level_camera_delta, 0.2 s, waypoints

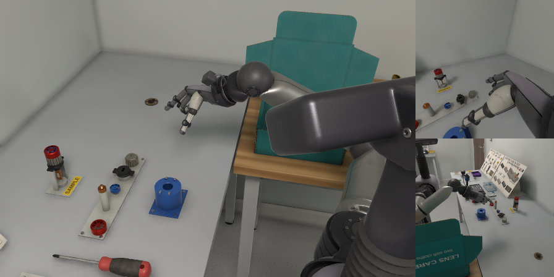R -67 477 713, -65 70 -28, -40 0 92, 60, tips 13 -10 103, 13 89 104, 5 37 62, -9 34 56. Base. Camera 658, 0 60 80, 100 -1 0

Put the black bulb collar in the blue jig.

R486514499500513500483t500513501i500487501m500500501r500500500 B500500500
